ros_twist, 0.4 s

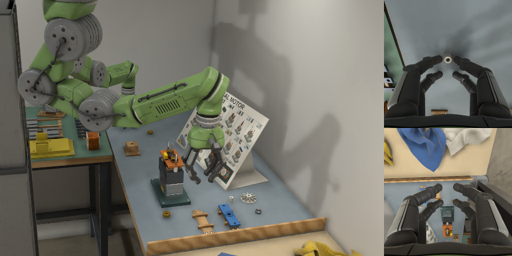R 391 -375 1075, 0 0 -100, -100 0 0, 20, tips 18 -18 147, 18 18 146, -18 18 147, -18 -18 147. L 342 532 821, 0 0 -100, 100 2 0, 20, tips 18 18 147, 18 -18 146, -18 -18 147, -18 18 146. Base. Camera 18 -1387 1703, 28 86 -42, 96 -28 7

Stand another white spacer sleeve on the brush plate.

right_twist: {linear: {x: 0.000, y: 0.000, z: 0.000}, angular: {x: 0.00, y: 0.00, z: 0.00}}
right_gripper: {position: 0.020}
right_thumb: {thumb_x: 0.000, thumb_y: 0.000, thumb_z: 0.000}
right_index: {index_x: 0.000, index_y: 0.000, index_z: 0.000}
right_middle: {middle_x: 0.000, middle_y: 0.000, middle_z: 0.000}
right_ring: {ring_x: 0.000, ring_y: 0.000, ring_z: 0.000}
left_twist: {linear: {x: 0.000, y: 0.000, z: 0.000}, angular: {x: 0.00, y: 0.00, z: 0.00}}
left_gripper: {position: 0.004}
left_thumb: {thumb_x: 0.000, thumb_y: -0.021, thumb_z: 0.000}
left_index: {index_x: 0.000, index_y: 0.018, index_z: 0.001}
left_middle: {middle_x: 0.000, middle_y: 0.016, middle_z: 0.000}
left_ring: {ring_x: 0.000, ring_y: -0.019, ring_z: 0.001}
cmd_vel: {linear: {x: 0.000, y: 0.000}, angular: {z: 0.000}}
